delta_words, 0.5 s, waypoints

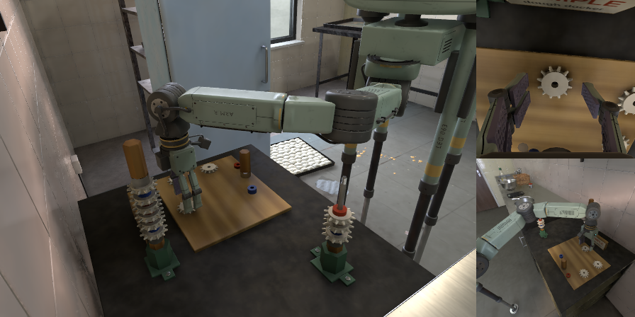R -157 474 624, 0 100 0, -57 0 82, 70. Base. Camera 525, -3 51 86, 100 5 0

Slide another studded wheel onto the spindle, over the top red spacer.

R right 1 down 22 close 21 B501499500
